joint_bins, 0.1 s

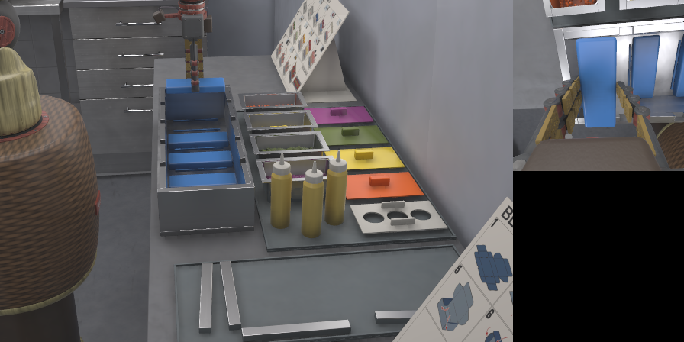R joints -46 16 33 95 4 33 43, 406 408 146, 1 6 -100, 1 -100 -6, 55. Torso joints 355. Base. Camera 424 -1225 749, 8 88 -47, 100 -8 1

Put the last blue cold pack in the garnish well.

128 131 130 127 129 125 126 96 128 128 128 128
